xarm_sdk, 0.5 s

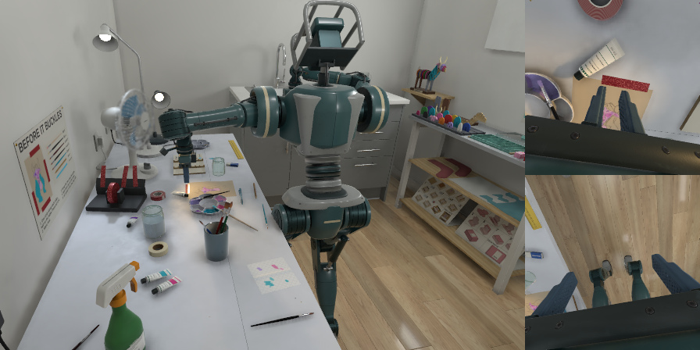R 478 -52 266, 0 0 -100, 0 -100 0, 110. L 224 492 62, 0 -1 -100, 100 -6 0, 20. Base. Camera -1113 500 685, 88 -22 -42, -23 -97 3
right.set_servo_cartesian([478.3, -52.2, 266.2, -180.0, 0.0, 0.0])
right.set_gripper_position(850)
left.set_servo_cartesian([224.4, 492.3, 61.6, 179.8, 0.3, 86.4])
left.set_gripper_position(158)
base.move(0.0, 0.0, 0.0)

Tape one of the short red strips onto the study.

right.set_servo_cartesian([478.0, -52.2, 266.4, -180.0, 0.0, 0.0])
left.set_servo_cartesian([214.0, 493.3, 30.5, 180.3, -0.3, 87.5])
left.set_gripper_position(4)
base.move(-0.1, 0.0, 0.0)
